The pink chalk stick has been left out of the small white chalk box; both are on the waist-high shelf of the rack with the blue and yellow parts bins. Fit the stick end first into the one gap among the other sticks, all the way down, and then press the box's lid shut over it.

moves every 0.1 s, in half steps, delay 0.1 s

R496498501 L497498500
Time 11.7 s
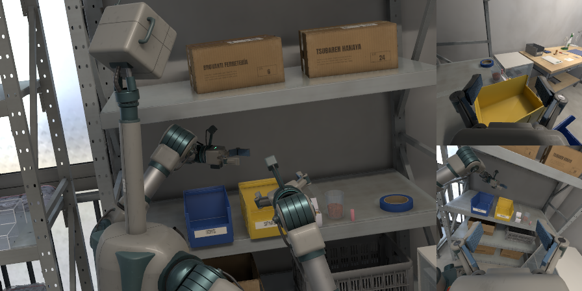C514 R521611577495507600594467507096e534680493 L506634727592508461461500408096e453600674

B502497503
L496498501 B507490510
B514479520
B521469530
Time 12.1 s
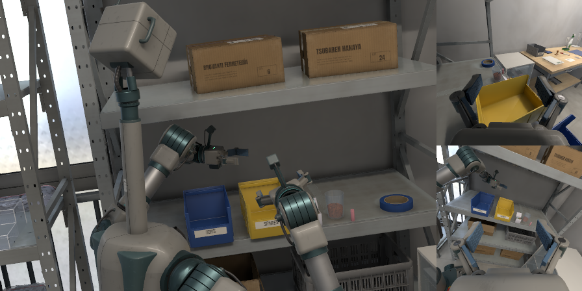C514 R524610580492507599594466510096e542680495 L505634729593507464464499407096e456600673

B527461538
R513500487 B532455544
B535451549
L501496497 B537449552
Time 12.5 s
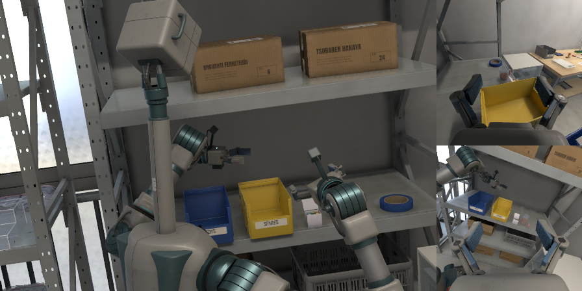C514 R549611585479507598592467522096e575681505 L510634730597508477476500403096e467600669

B538449552
B537451550
B533455546
B529460541
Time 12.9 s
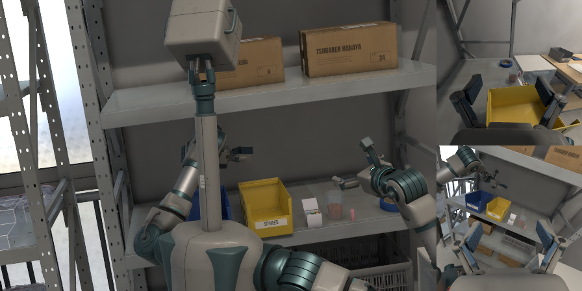C514 R574611596465507593588467535096e611680521 L514634734599508491491500400096e479600667

B524467533
B517476524
B509486514
hold
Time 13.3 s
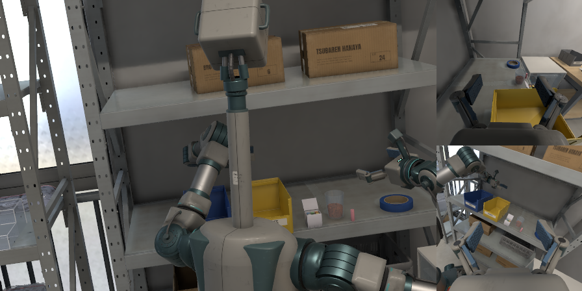C514 R586611604458507590585467542096e629678530 L515634737600508499499500400096e484601668

hold
hold
hold
hold
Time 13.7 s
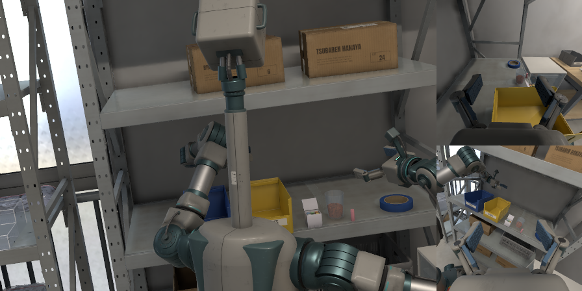C514 R583610604458507590584467542096e628679531 L512634737600507499499499400096e484601668

hold
hold
hold
hold
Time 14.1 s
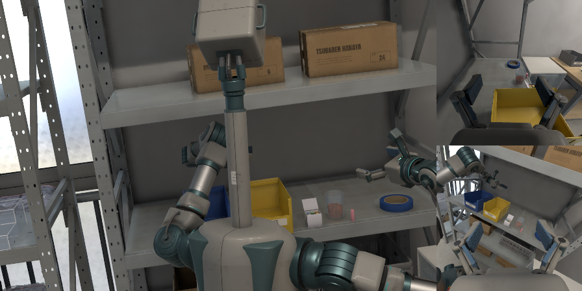C514 R585611603458507590584467542096e629680531 L514634736600508499499500400096e485600667

hold
R496506516498502499460 L496498499
R499518535494504500460
R500530558490504501460
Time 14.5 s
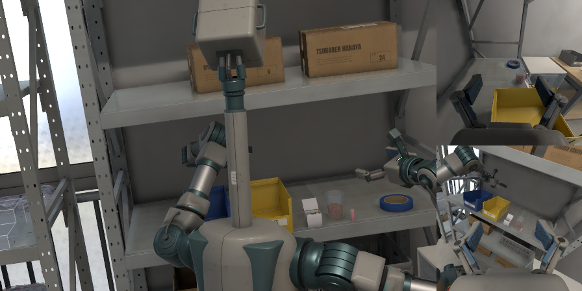C514 R585613607459509591585468542085e628679530 L514634736600508499499500400096e485600667

R501540576488506501460
R501544586488508501500
R501544584487508499500
R499538568487506499500
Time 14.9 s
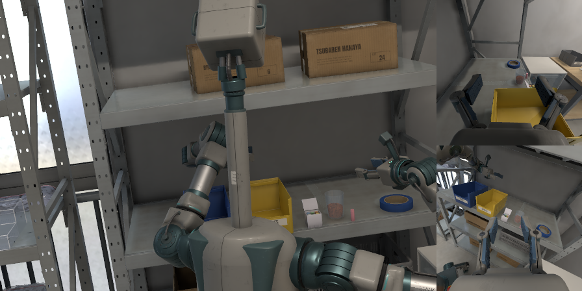C514 R586623626463518591587472541045e629669525 L514634737600508499499500400096e485600667

R501530553490506501500e500438485
R502524547494506501500e511486528
R502526555494506500500e523524575
R502538574488508501500
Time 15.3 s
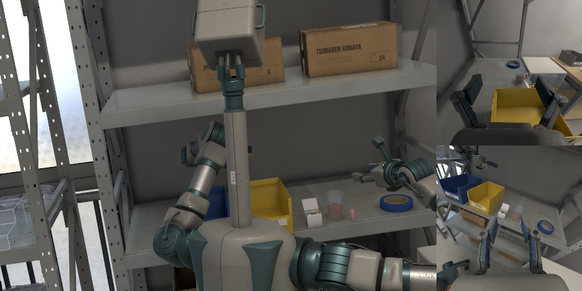C514 R587630638467524591589475539045e631664530 L514634736600508499499500400096e485600667

R501544584484510500500
R498542583481510499500
R498538575477512500500
R499534568473516501500
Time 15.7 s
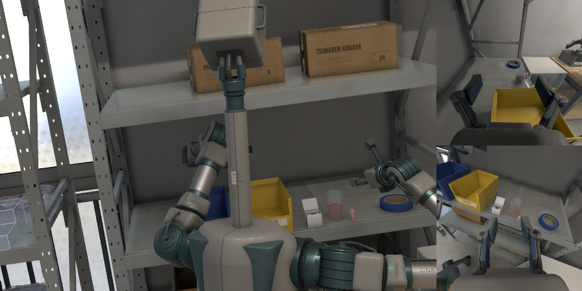C514 R588640656473537589591481536045e634669554 L514634737600508499499500400096e485600667

R500534566471518499500
R500534566469518500500
R500532564469518500500
R499532562469518500500
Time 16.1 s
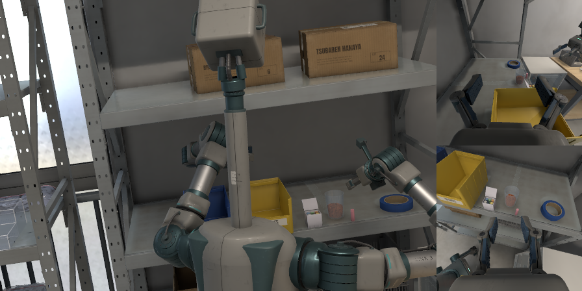C514 R589648670483556581595489528045e632666574 L514634737600508499499500400096e485600667

R499532562469518500500
R502532564469518500500
R502534564469518502500e468470578
R500534564468518502500e465466573
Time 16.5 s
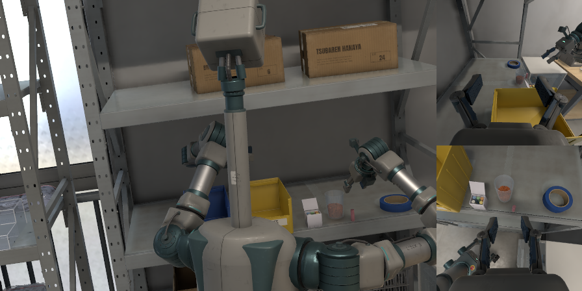C514 R590656685491574567598496518045e626661591 L514634737600508499499500400096e485600667

R501532562469518500500
R501530560471518499500
R499528552473516501500
R500518539479512499500
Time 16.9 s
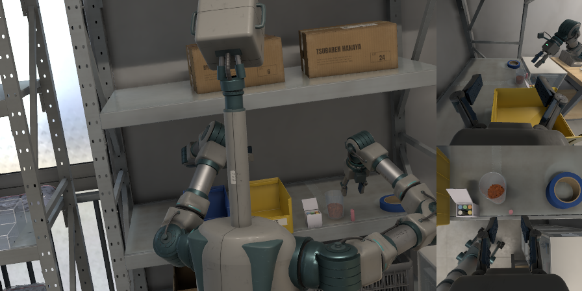C514 R590664698497587549600500506045e617655606 L514634737600508499499500400096e485600667

R500510523489506499500
R500502508
R500496500500502500500
hold
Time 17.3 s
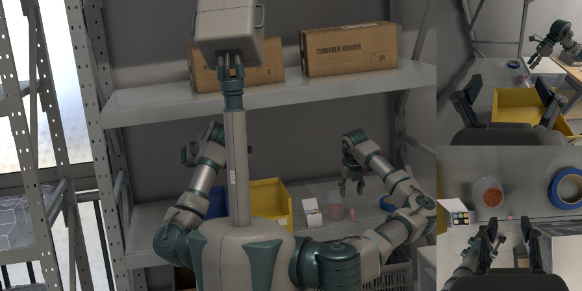C514 R591665701499590544600500503045e614654610 L513634737600508499499500400096e485600667

hold
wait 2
R500496494
R500494494
hold
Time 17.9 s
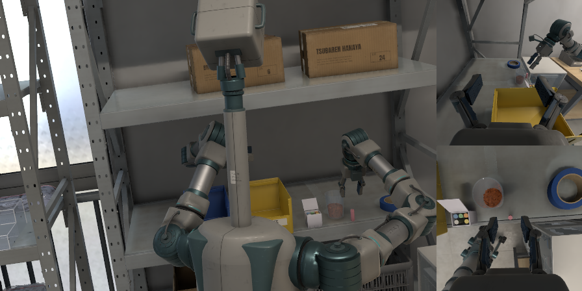C514 R591665701499590544600500503045e614653610 L513634737600508499499500400096e485600667

hold
hold
R500518502500500500489
R502540508
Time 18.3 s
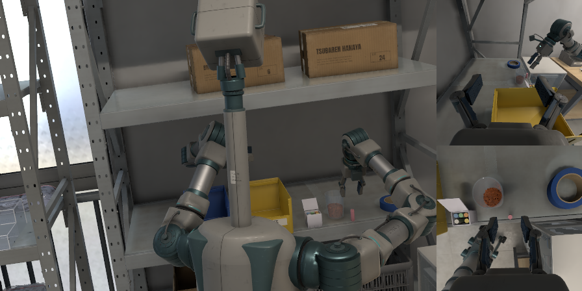C514 R591666701499590544600500503043e614654610 L513634737600508499499500400096e485600667

R502554510
R500556508
R499548504
R500534500
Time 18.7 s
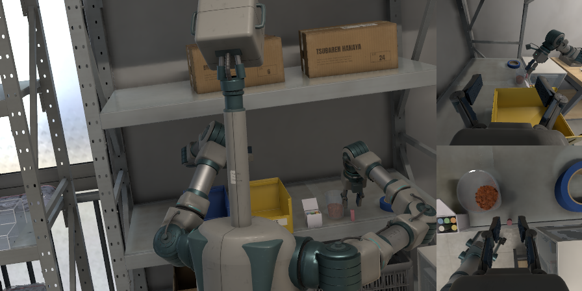C514 R591679704499590544600500503034e614661610 L513634737600508499499499400096e485600667

R499518496
R499504496
hold
R501498498500500502474
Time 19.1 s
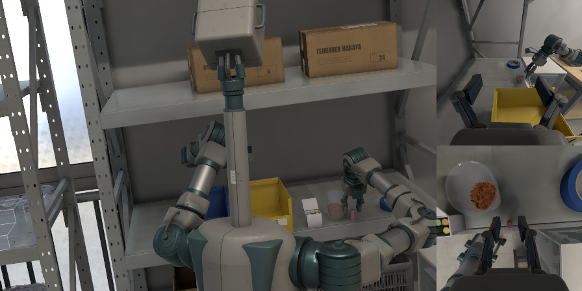C514 R591681704499590544600500503034e615662609 L513634737600508499499500400096e485600667

hold
hold
hold
hold
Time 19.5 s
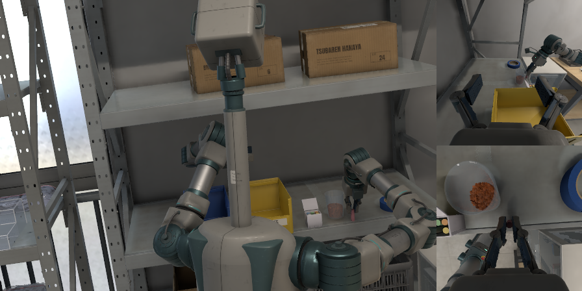C514 R591682704498590544600500503011e615662609 L513634737600508499499500400096e485600667

hold
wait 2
R495476497
R490452494
R475428490
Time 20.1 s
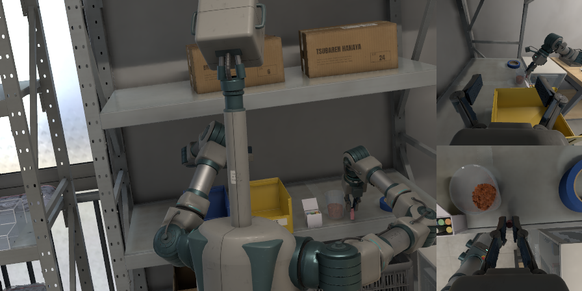C514 R590677703498590544600500503011e614660610 L514634737600508499499499400096e485600667

R455420485
R429440479500502498500
R407472474500504498500
R398494472500506500500
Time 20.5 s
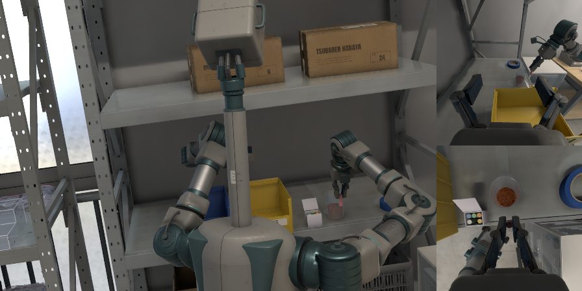C514 R576665700500590544600499501011e611653614 L513634737600508499499500400096e485600667

R402500471
R419500475498504500500
R444500483
R473500490
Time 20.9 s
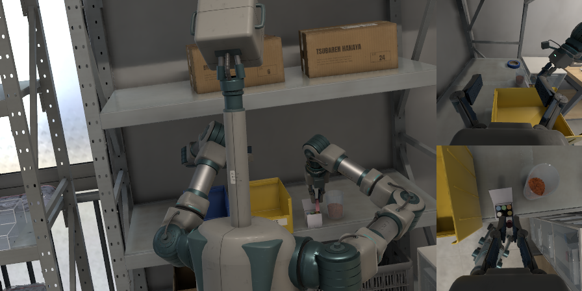C514 R558666695502590544600499498011e605652619 L513634737600508499499499400096e485600667

R493498496500500502500
hold
hold
R504502507
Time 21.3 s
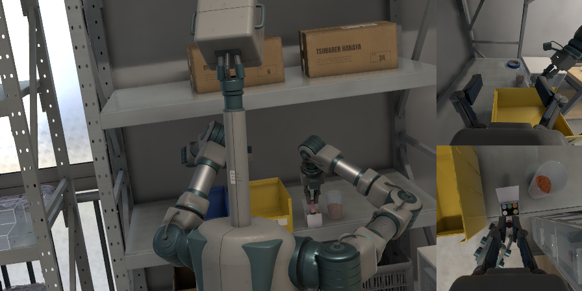C514 R557666695501590544600500498011e605652619 L513634737600508499499499400096e485600667

R504504517
R503506522
R503506522
R501508514
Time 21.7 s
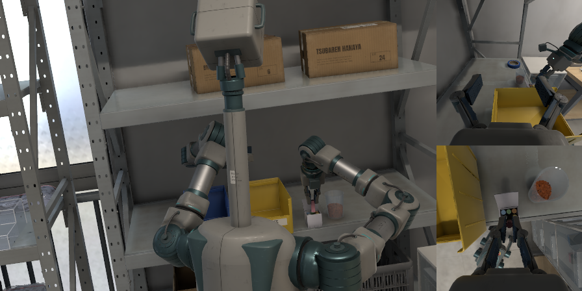C514 R558668700501590544600500498011e603653621 L513634737600508499499499400096e485600667

R501508504
hold
hold
hold
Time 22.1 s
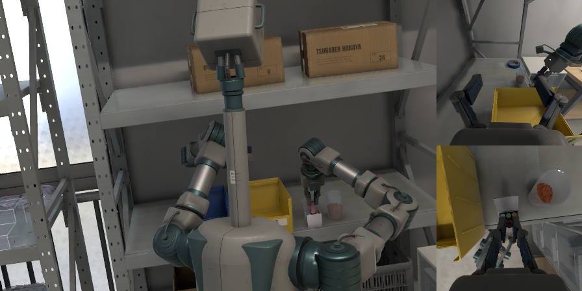C514 R558669701501590544600500498011e603654621 L513634737600508499499499400096e485600667

R501500496
R501504498
R501506498
R500506498
R499506496
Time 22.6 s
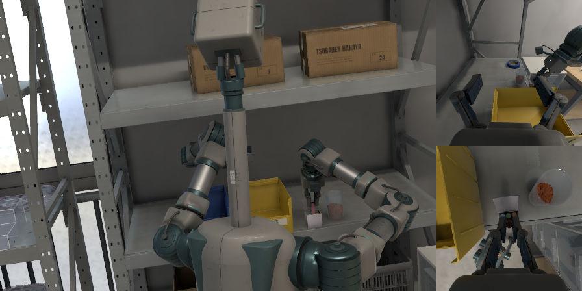C514 R558671701501590544600500498011e603655621 L513634737600508499499499400096e485600667

R501506496
R501508496
R501508498
R501506498
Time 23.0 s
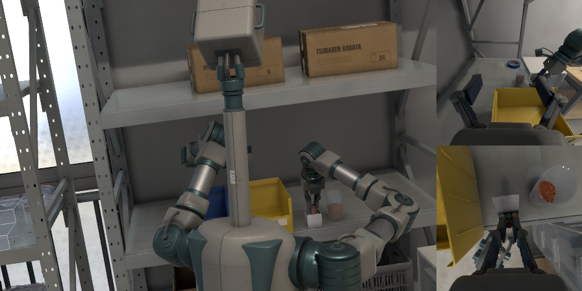C514 R558673701501590544600500498011e604656621 L513634737600508499499499400096e485600667

R501506496
R501506496
R499506496
R499506496
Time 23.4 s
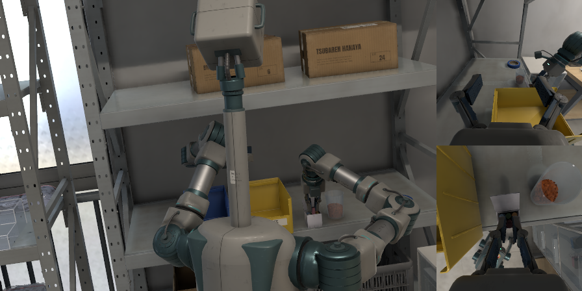C514 R558675701501590544600500498011e604657620 L513634737600508499499499400096e485600667

R501506498
R501504498
hold
hold
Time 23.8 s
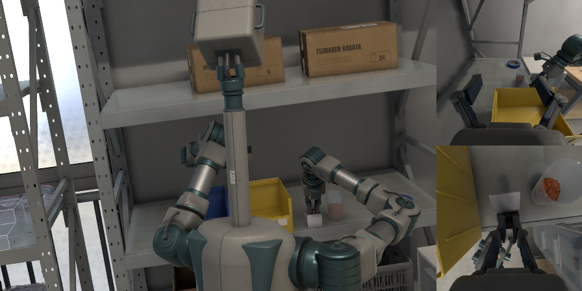C514 R558677701501590544600500498011e604658620 L513634737600508499499499400096e485600667

hold
R501498498500500500510
R501498498500500500508
hold
R499496496
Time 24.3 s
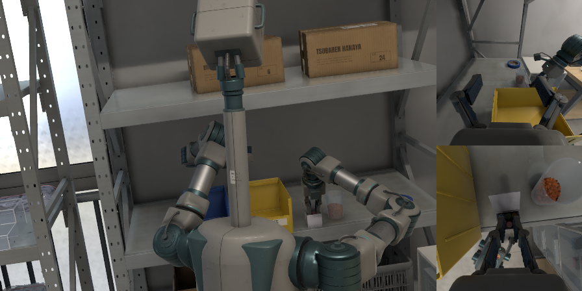C514 R558677701501590544600500498019e604658620 L513634737600508499499499400096e485600667

hold
hold
hold
R501480498
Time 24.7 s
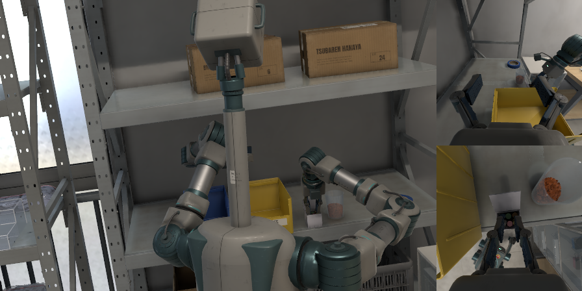C514 R558677701501590544600500498019e604658620 L513634737600508499499499400096e485600667

R500462502
R499448521
R497444544
R494460565494496500500
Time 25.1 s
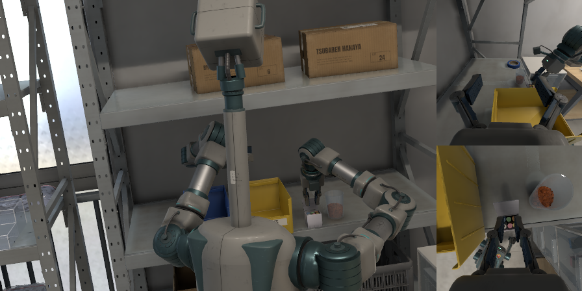C514 R558667706501590544600500498019e599651624 L513634737600508499499500400096e485600667

R494484574487490499500
R494510557487490499500
R498528532491492498500
R501536510
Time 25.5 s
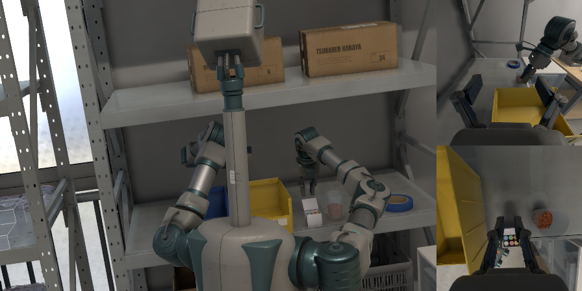C514 R557669719498594534600500505019e586647631 L513634737600508499499499400096e485600667

R502534500
R503520495
R501504496
hold
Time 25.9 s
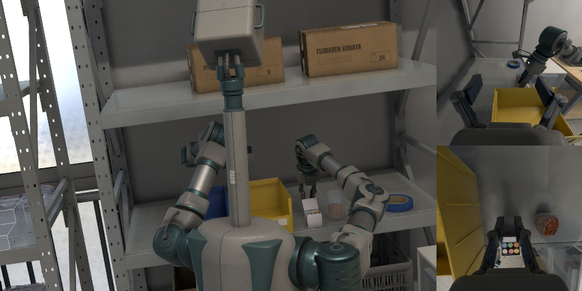C514 R557674719499594535600500505019e587650631 L513634737600508499499499400096e486600666

hold
R501490487
R503482479
R503476472
R501478471
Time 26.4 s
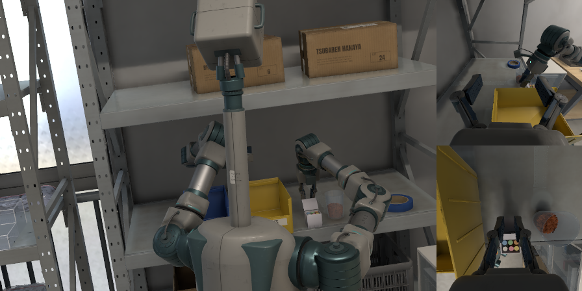C514 R557672717499594535600500505019e590649630 L513634737600508499499499400096e485600667

R502482468
R504486466
R503490462
R504496460e522514488
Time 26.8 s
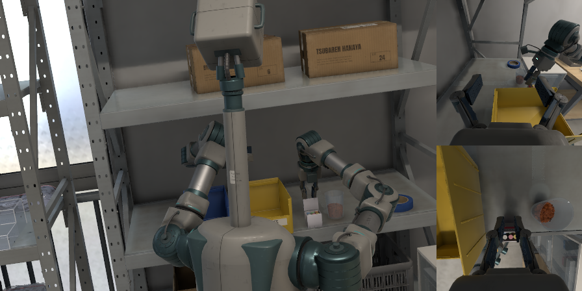C514 R557669711499594535600500505019e595649627 L513634737600508499499499400096e485600667

R503504462e520522489
R502512468
R502514475
R501516481
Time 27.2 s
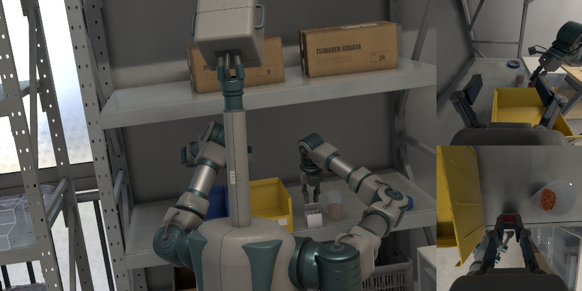C514 R558671703499594535600500505019e599653624 L513634737600508499499499400096e485600667

R503514487
R502514491
R500512494
R500510494
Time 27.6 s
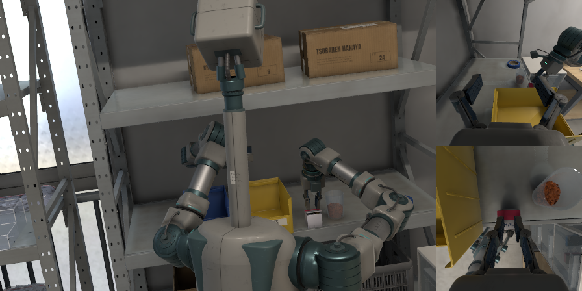C514 R558674702499594535600500505019e601656623 L513634737600508499499499400096e485600667

R501508496
R501506496
R499502496
hold
